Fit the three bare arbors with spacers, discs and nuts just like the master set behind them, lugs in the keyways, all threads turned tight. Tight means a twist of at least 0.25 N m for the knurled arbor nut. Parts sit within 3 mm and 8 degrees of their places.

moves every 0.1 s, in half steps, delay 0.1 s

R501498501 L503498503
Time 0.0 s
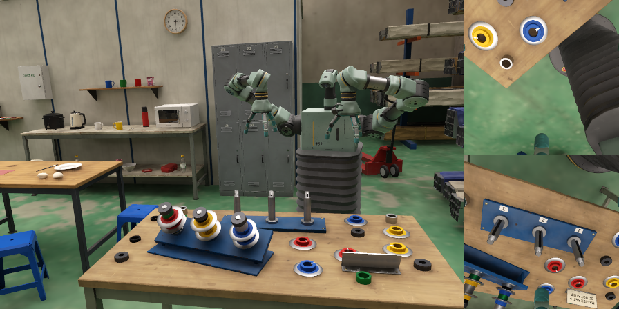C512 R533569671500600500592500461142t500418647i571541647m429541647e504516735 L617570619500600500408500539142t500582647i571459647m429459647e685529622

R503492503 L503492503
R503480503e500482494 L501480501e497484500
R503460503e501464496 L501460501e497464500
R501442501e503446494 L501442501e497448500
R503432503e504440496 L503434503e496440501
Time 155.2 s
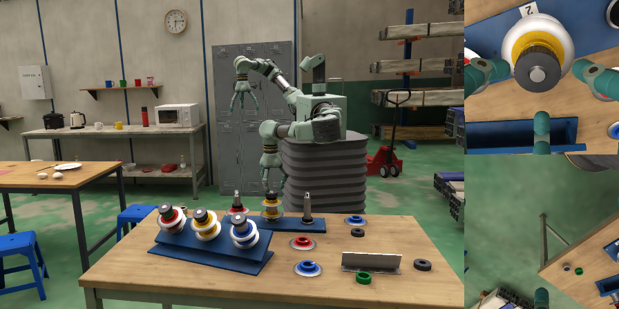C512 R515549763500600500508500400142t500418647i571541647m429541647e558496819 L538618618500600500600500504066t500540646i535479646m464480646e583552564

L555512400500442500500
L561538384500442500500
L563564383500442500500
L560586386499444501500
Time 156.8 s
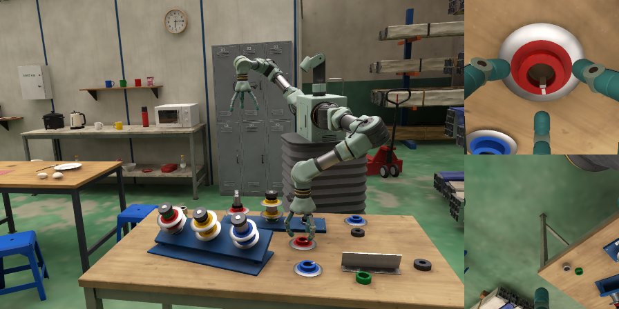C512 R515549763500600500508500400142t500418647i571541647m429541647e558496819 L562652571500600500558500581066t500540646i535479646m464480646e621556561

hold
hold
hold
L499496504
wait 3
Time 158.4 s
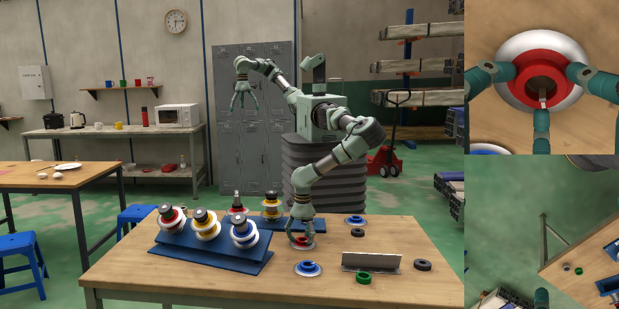C512 R515548763500600500508500400142t500418647i571541647m429541647e558496819 L562658572500600500559500581050t500532646i528483646m471483646e617557561

Lt500485494i480512491m519511492
Lt500476489i469518482m530518483
Lt500475488i468519481m531518482
Lm531519482
L500486503500496500500i468518481
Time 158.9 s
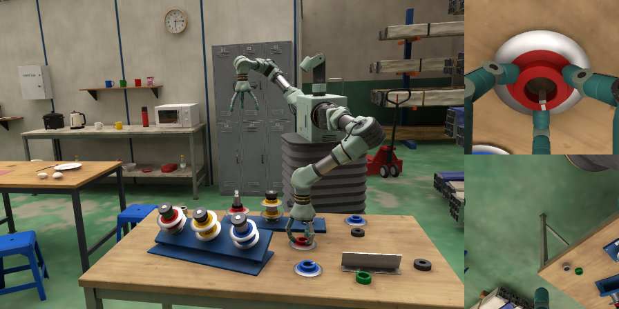C512 R515548763500600500508500400142t500418647i571541647m429541647e558496819 L562659572500600500559500581044t500529645i526485646m474484645e617557561

L499464504500490500500
L486436514500472500500
L468406533499442501500
L446384553499416501500
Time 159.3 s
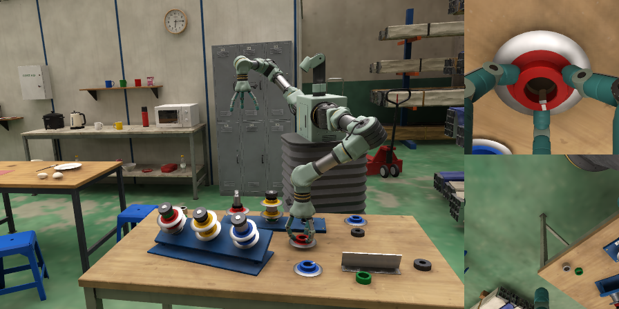C512 R515548763500600500508500400142t500418647i571541647m429541647e558496819 L561655572500600500554500584044t500529645i526484646m473485646e619556561

L429376571500398500500
L417374581500390500500
L410376585500388500500
L408380587500388500500
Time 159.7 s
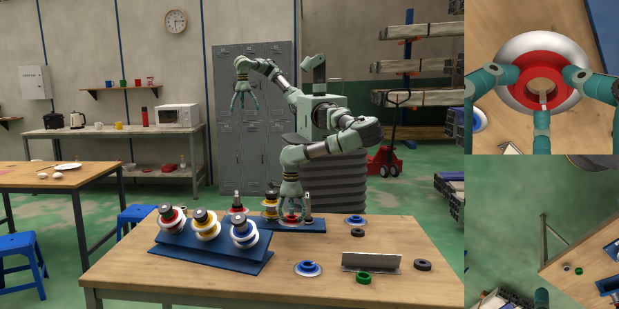C512 R515548763500600500508500400142t500418647i571541647m429541647e558496819 L551636582500600500505500600044t500529645i526484646m473485646e614555561

L407386588500388500500e381474508
L404406594500386500500e367466517
L394430601499386501500
L385456608499386501500
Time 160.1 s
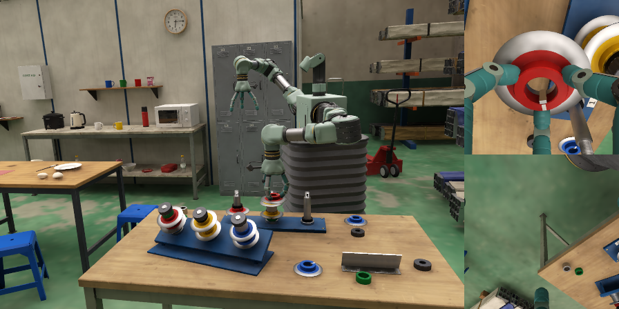C512 R515548763500600500508500400142t500418647i571541647m429541647e558495819 L535619596500600500444500583044t500529645i526484646m473485646e595552561

L379470614500386500500
L381478613501386501500
L390484605501388501500
L411498589500400503500
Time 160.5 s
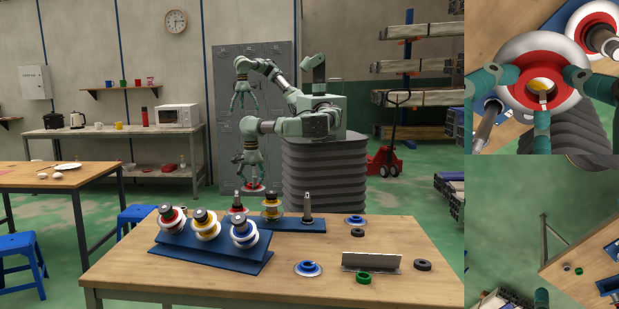C512 R515549763500600500508500400142t500418647i571541647m429541647e558495819 L515613614500600500405501532044t500529645i526484646m473485646e569549569

L435516568500422503500i469519481m532517482
L461532543499448501500
L479540522
L492540509
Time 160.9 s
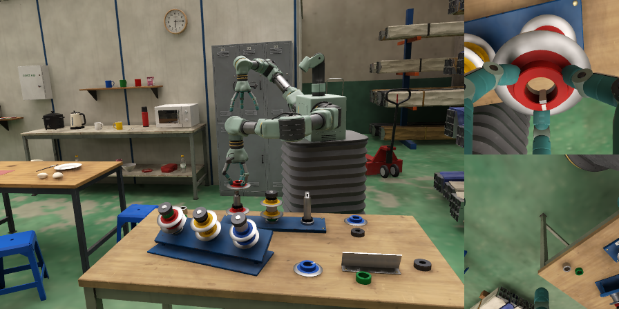C512 R515549763500600500508500400142t500418647i571541647m429541647e558495819 L502616626500600500401500484044t500529645i526484646m473485646e554552578

L499540501501496501500
L503530500
L504516501
hold
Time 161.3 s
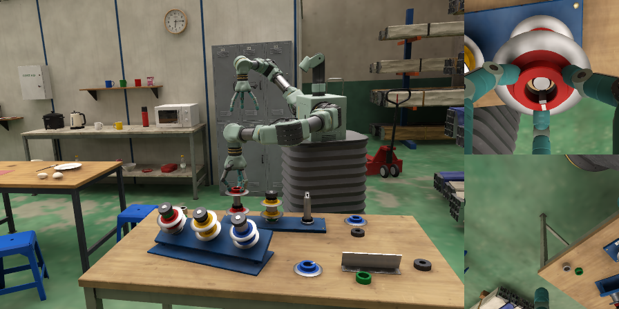C512 R515548763500600500508500400142t500418647i571541647m429541647e558496819 L500623627500600500402500479044t500529645i526485646m473484646e552557579

hold
L501494501
hold
hold
L500502500
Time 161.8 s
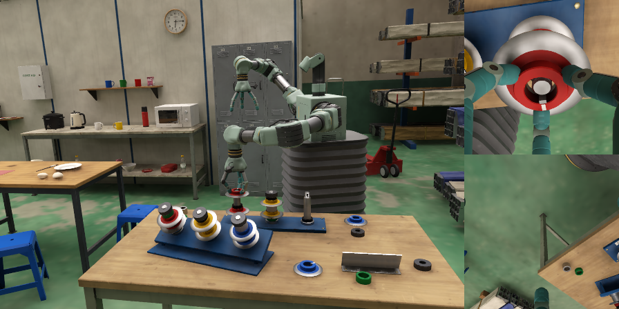C512 R515549763500600500508500400142t500418647i571541647m429541647e558496819 L501625627500600500402500479044t500529645i526485646m473484646e552558579

L500510500
L500522500
L501530499
L503542500
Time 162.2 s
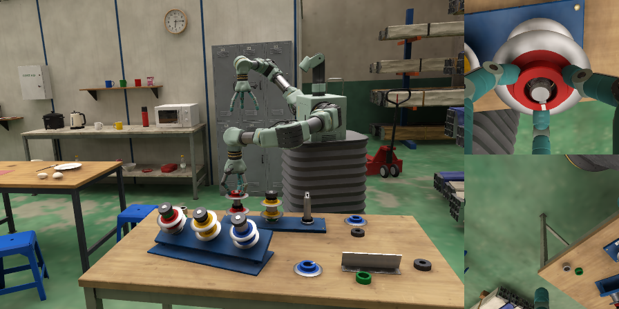C512 R515549763500600500508500400142t500418647i571541647m429541647e558495819 L500627627500600500402500479044t500529645i526485646m474484646e552559580

L501548501t500481492i475515487m524514488
L501538501t500494498i491505497m509505497
Lt500501500i501500500m499500500
L503504500t500502500i502499500m498499500
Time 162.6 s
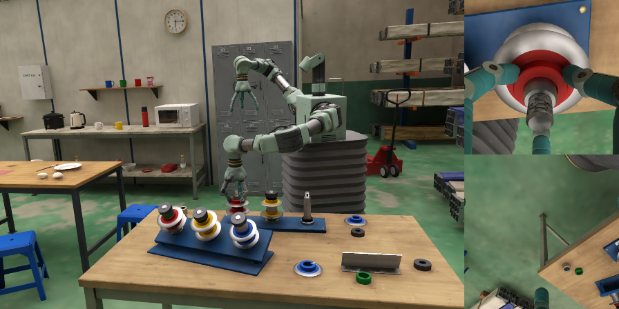C512 R515549763500600500508500400142t500418647i571541647m429541647e558496819 L500635627500600500402500479045t500530646i527484646m473484646e552563580

Lt500503500i502499500m498499500
Lt500504500i503498500m497498500
Lt500508500i507496500m493496500
Lm494497500
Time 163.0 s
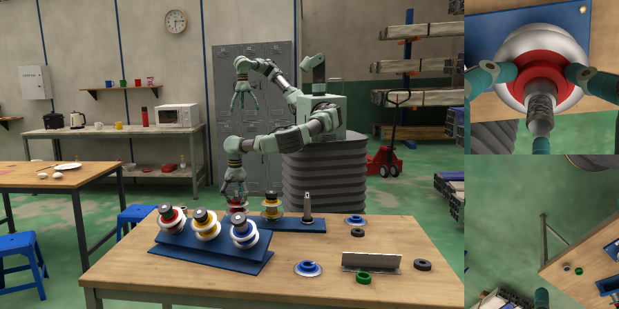C512 R515549763500600500508500400142t500418647i571541647m429541647e558496819 L500635627500600500402500479053t500534646i530483646m470482646e552564580

Lt500505501
Li504498501
Lt500501501i504498501m499500501
L506500500t500501500
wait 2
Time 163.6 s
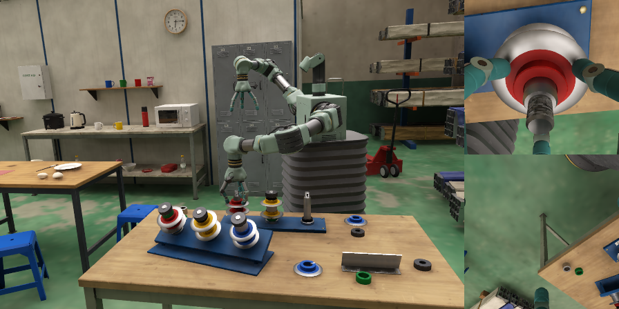C512 R515549763500600500508500400142t500418647i571541647m429541647e558496819 L500635627500600500402500479065t500540647i536479647m465480647e552563580

L504500499i502499500
Lm500499500
Li501499500
hold
Lm500499500
